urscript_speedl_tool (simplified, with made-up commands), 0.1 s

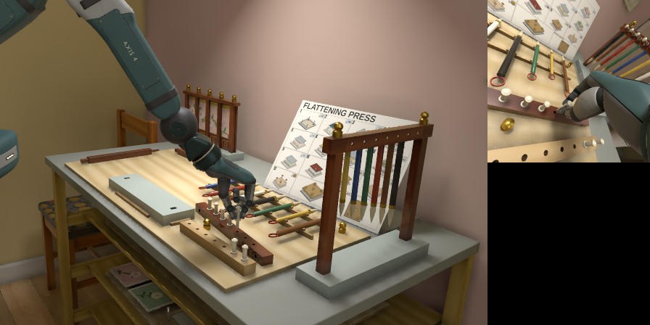R 5 385 937, 8 100 1, 99 -8 13, 0, tips 15 38 124, 16 56 126, 6 44 63. Base. Camera 462, 1 28 96, 100 -5 0

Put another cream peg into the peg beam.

speedl(in_tool([0.001, -0.001, 0.016, -0.04, 0.01, -0.01]), a=5)
rq_move(255)
set_thumb([0.000, 0.000, 0.000])
set_index([0.000, 0.000, 0.000])
set_middle([0.000, 0.000, 0.000])
set_base([0.000, 0.000, 0.00])
